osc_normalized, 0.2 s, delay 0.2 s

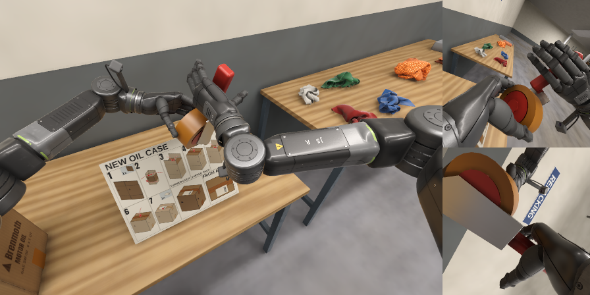R 532 1 1256, 95 -30 8, 27 92 27, 96, tips 15 -12 123, 21 106 124, 4 106 126, -13 106 122, -28 104 102. L 510 77 1163, -59 -72 -38, -76 65 -4, 96, tips 15 13 122, 20 -106 124, 4 -103 126, -13 -100 123, -28 -98 105. Base. Head 0 43. Camera 77 1 1483, 72 0 -69, 0 -100 0

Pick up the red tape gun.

[0.016, -0.011, 0.000, 0.000, 0.000, 0.000, -1.00, 0.000, 0.000, 0.000, 0.000, 0.000, 0.000, 0.000, 0.000, 0.000, 0.000, 0.000, 0.000, 0.000, 0.000, 0.000, 0.000, 0.000, 0.000, 0.000, 0.000, 0.000, -0.83, 0.000, 0.000, 0.000, 0.000, 0.000, 0.000, 0.000, 0.000, 0.000, 0.000, 0.000, 0.000, 0.000, 0.000, 0.000, 0.000, 0.000, 0.000, 0.000, 0.000]
